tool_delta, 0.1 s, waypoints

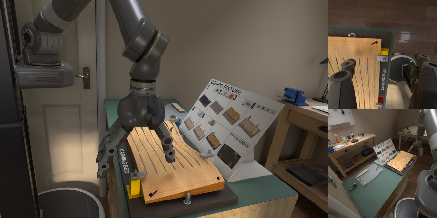R -39 285 439, 0 100 0, -95 0 -32, 148, tips 0 -88 178, 30 93 177, 0 84 180, -30 94 177. Base. Camera 407, 3 32 95, 100 -9 0

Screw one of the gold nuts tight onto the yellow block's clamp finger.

R500500501500500499504t500494498i500498501m500507498r500497501 B500500500
